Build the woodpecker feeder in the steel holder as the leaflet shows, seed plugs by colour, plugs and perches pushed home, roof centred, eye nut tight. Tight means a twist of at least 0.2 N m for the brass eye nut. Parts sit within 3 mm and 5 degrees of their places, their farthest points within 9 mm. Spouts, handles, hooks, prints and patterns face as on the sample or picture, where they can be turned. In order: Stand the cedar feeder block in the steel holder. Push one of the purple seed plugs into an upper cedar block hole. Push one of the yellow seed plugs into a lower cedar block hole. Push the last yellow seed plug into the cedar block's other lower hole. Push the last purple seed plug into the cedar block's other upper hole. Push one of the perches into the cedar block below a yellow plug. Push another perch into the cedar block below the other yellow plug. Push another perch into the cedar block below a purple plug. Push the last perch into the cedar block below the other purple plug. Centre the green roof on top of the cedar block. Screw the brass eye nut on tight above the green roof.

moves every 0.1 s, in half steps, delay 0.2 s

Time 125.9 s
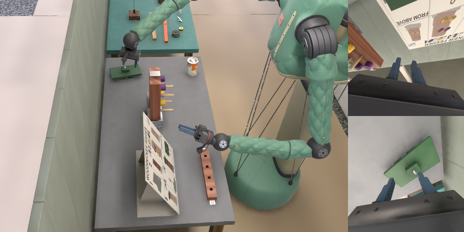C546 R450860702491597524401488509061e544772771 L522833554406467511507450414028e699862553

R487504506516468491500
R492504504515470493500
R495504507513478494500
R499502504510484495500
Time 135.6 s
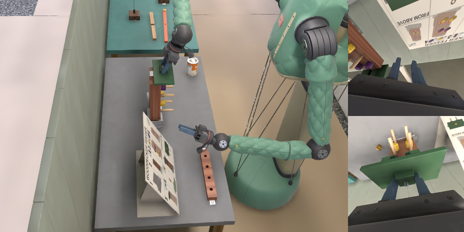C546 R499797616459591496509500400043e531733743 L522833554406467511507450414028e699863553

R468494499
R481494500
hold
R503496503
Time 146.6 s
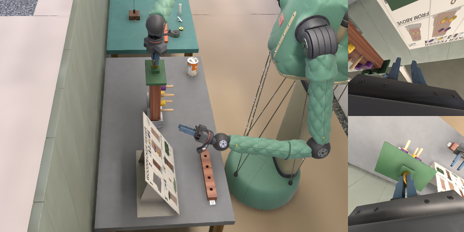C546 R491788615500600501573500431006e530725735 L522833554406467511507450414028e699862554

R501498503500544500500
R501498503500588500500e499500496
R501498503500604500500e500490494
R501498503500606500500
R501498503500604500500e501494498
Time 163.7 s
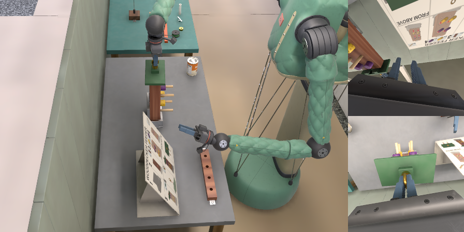C546 R491789616500600500507500400006e530725735 L522833554406467511507450414028e699862554

R503498503500604500500
R501498503500604500500e500490494
R501498503500606500500
R503498503500608500500e500490494
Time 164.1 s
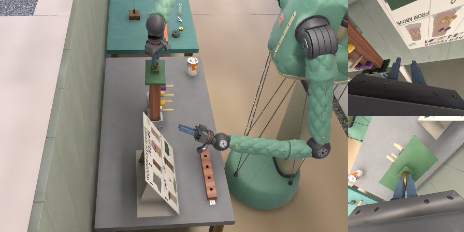C546 R491789616500600499435500424006e530722735 L522833554406467511507450414028e699862554

R502498505500606500500
R502498505500604500500e500488489
R503498503500606500500
R503498503502604501500e501490492
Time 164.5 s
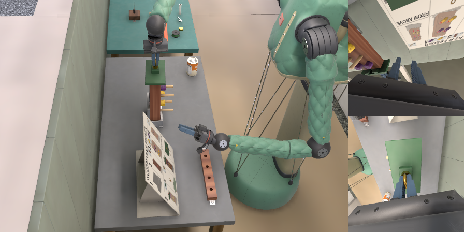C546 R491789616500600499400500492006e530720735 L522833554406467511507450414028e699862554

R502498505501604498500e500490489
R502498505501604498500
R503498503502604501500e501486490
R503498503502604501500
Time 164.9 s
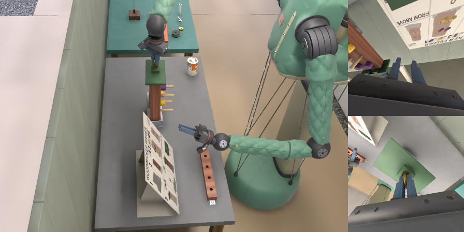C546 R491789616500600500424500565006e531717735 L522833554406467511507450414028e699862554

R503498503501606498500e501484490
R503498503501606498500
R503498503501606498500e502482488
R503498503500604500500
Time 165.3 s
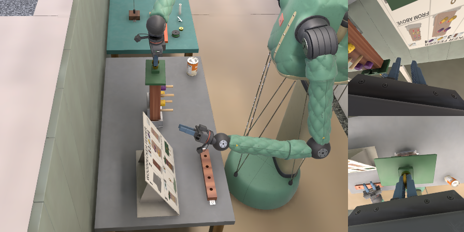C546 R491789616499600500491500600006e531713734 L522833554406467511507450414028e699863554

R503498503500604500500e501486490
R503498503501606498500
R503498503501606498500e502482488
R504498501500606500500
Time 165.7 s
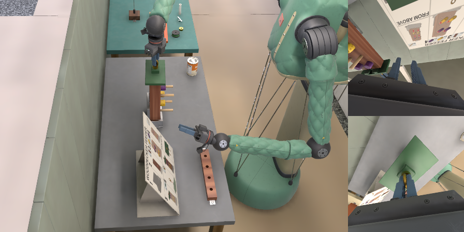C546 R491789616500600500564500577006e532709733 L522833554406467511507450414028e699863554

R504498501500596500500e503484491
R503498503500562500500
hold
R503498503498504499500
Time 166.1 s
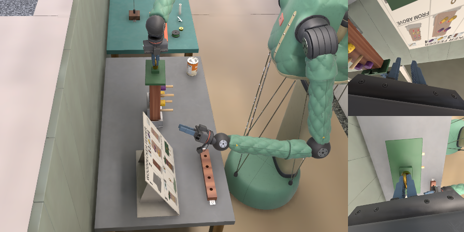C546 R491789616500600501599500511006e533705731 L522833554406467511507450414028e699862554

hold
hold
R502498501500500500514
hold
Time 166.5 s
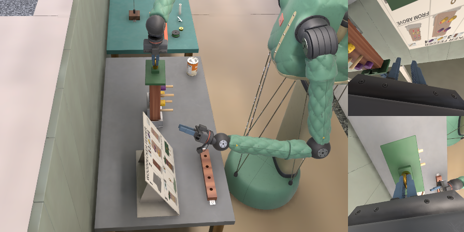C546 R491789616500600500600500501006e533704731 L522833554406467511507450414028e699862554

hold
hold
R503498503498500499522
hold
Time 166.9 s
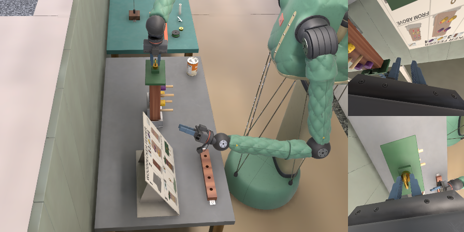C546 R491789616500600501600500501020e533704731 L522833554406467511507450414028e699862554

hold
hold
R501498503500492500500
R501498503500456500500e497510497
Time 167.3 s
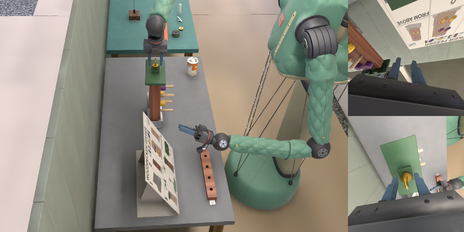C546 R491789616500600500600500501042e533704731 L522833554406467511507450414028e699862554

R503498503500418500500
R503498503500398500500e495526502
R503500503500396500500
R501496503500394500500e496524501
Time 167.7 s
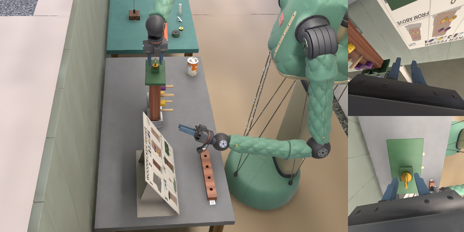C546 R491789616500600500595499532042e533706732 L522833554406467511507450414028e699862554

R501498503500394500500
R504498501500396500500e496522501
R503500503500394500500
R501496503499394502500e497520503
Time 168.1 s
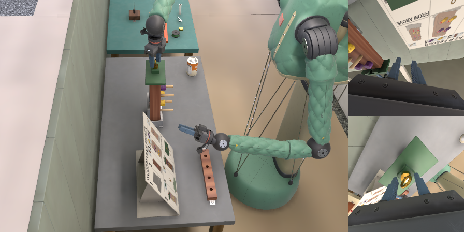C546 R491789616500600501545499589042e532711733 L522833554406467511507450414028e699863554

R503500503500396500500e497518501
R504498501500396500500
R502498501500394500500e497518497
R501498503500396500500
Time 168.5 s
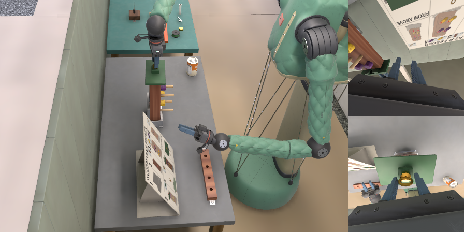C546 R491789616500600501470499595042e531714734 L522833554406467511507450414028e699862554

R501498503500394500500e498514499
R503498503500398500500
R503496503500394500500e498514499
R503500503500396500500
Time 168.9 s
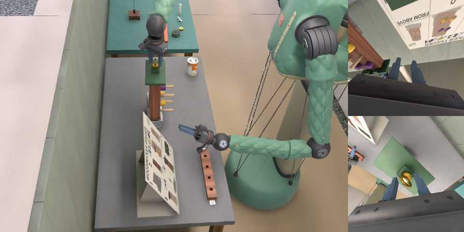C546 R491789616500600500411500546042e531718734 L522833554406467511507450414028e699863554

R501498503500396500500e498516499
R501498503500394500500
R501496503500396500500e499514502
R503500503500396500500
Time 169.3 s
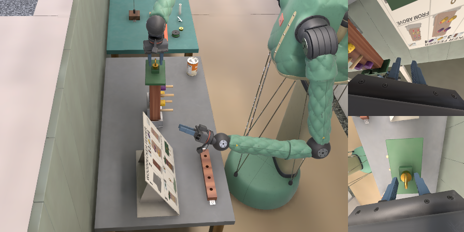C546 R491789616500600500405500469042e530721735 L522833554406467511507450414028e699863554

R503498503500396500500e499510497
R504498501498396499500
R502496501498394499500e499512497
R501498503499396502500
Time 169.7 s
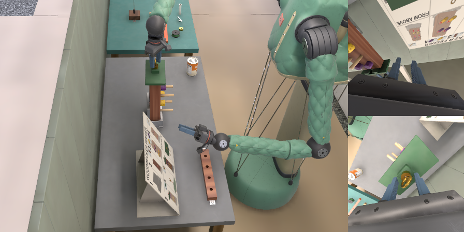C546 R491789616500600500453500412042e530723735 L522833554406467511507450414028e699863554

R503498503499394502500e499508497
R503500503500394500500
R503498503500396500480
R503500503500396500500e499512497
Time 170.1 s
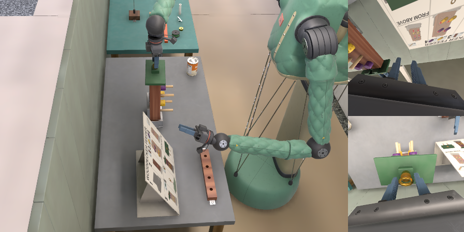C546 R491789616500600500530500405042e530725736 L522833554406467511507450414028e699863554

R501496503500404500500
R502496501500440500500
hold
hold
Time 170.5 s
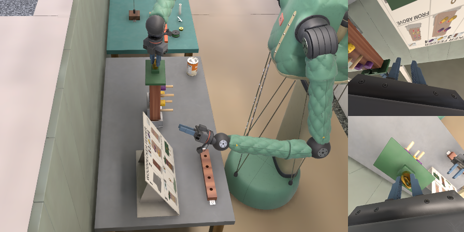C546 R491789616501600500588500452022e530727735 L522833554406467511507450414028e699862554

hold
hold
hold
R503500503500542500478e501494498
R503500503500586500500
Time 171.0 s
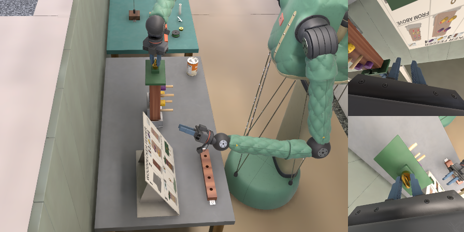C546 R491789616501600500592500460022e530728735 L522833554406467511507450414028e699862554

R501496503500606500500e501494498
R501496503499604502500
R501496503499604502500e499494496
R503496503500604500500
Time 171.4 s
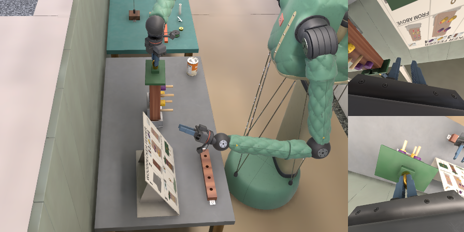C546 R491789616501600500553500415007e530726735 L522833554406467511507450414028e699863554

R503496503500606500500e501492498
R503498503500604500500
R501496503500604500500e500490494
R501498503500606500500
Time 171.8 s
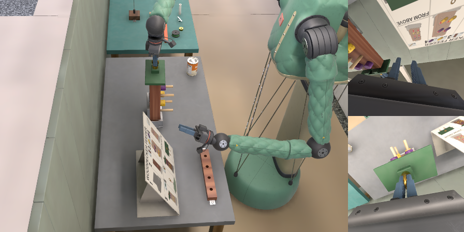C546 R491789616500600499478499402006e530725736 L522833554406467511507450414028e699862554

R501496503500606500500e500488489
R503496503502600501500
R501498503500474500500
hold
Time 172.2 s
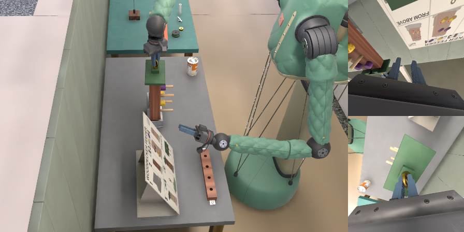C546 R491789616500600499419499442011e530722735 L522833554406467511507450414028e699862554

hold
hold
hold
R501498503500498500500
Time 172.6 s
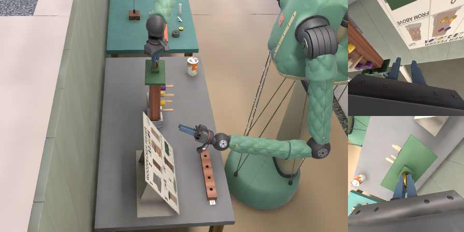C546 R491789616500600499435499424007e530724736 L522833554406467511507450414028e699863554

R501498503500488500500
R503498503500488500500
R504498501499494502518
Re499496496
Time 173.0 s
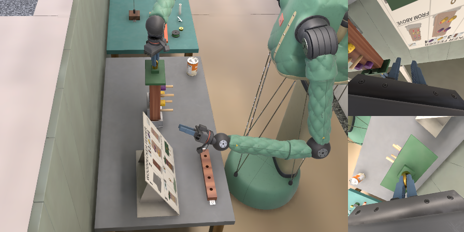C546 R491789616500600500438500421006e530724735 L522833554406467511507450414028e699863554

hold
hold
hold
hold
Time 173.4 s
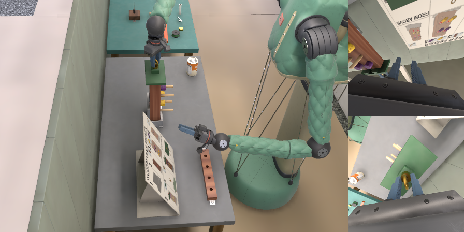C546 R491789615500600499439499421024e530723735 L522833554406467511507450414028e699862554

R503474503
R504450506
R512432513499500504500
R525434524499500510500e508460524
R544450539498500518500e515456552
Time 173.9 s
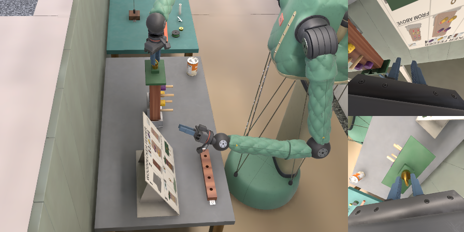C546 R491784616500600499439499421024e530721736 L522833554406467511507450414028e699862554

R558468552498500525500
R565482557499500527500
R560484553497500527500
R547488540497500520500
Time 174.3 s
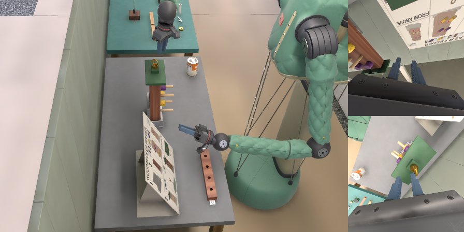C546 R500774623487599498440490421024e534712747 L522833554406467511507450414028e699862554

R532492528500500513500
R516496514500500506500
R507496505
hold
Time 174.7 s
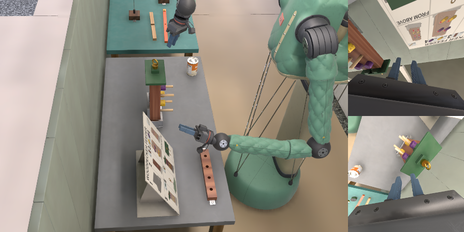C546 R510771632471596496442480421024e537708758 L522833554406467511507450414028e699862554

hold
R503498503
hold
hold
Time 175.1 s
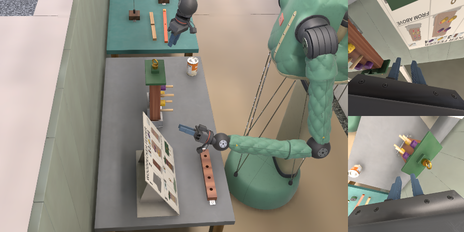C546 R510771632470595496443479421024e538708759 L522833554406467511507450414028e699862554

hold
hold
hold
hold
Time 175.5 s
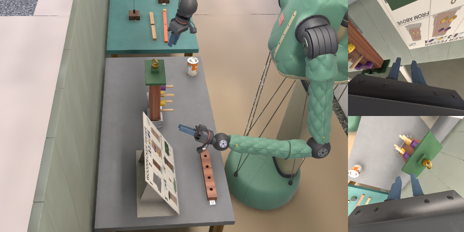C546 R510771632471595496443479421024e538708759 L522833554406467511507450414028e699862554

done
